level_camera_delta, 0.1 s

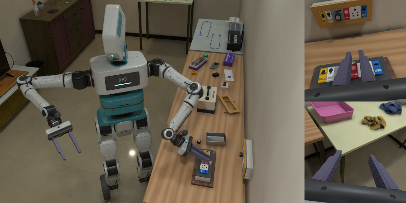R -429 1104 1075, 50 54 -67, -80 0 -60, 70. L 282 1234 1160, 84 49 -24, -26 -2 -96, 18. Base. Camera 1339, -1 59 81, 100 2 0

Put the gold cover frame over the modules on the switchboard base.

R500500500500500500500 L530487542502509506540 B500500500
